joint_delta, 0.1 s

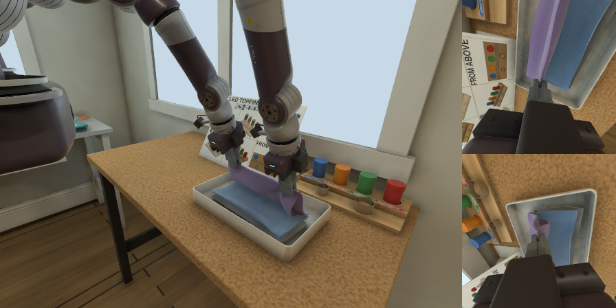R joints 15 39 47 73 73 5 3, 515 -289 117, 34 0 -94, -94 0 -34, 5. L joints -37 62 17 69 -41 20 -16, 524 -99 120, 36 0 -93, -93 0 -36, 5. Torso joints 845. Base. Camera 73 -522 393, 67 65 -37, 70 -71 2

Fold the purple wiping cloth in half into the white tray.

R500483543472512500489499 L496496514497476496528499 B500500500
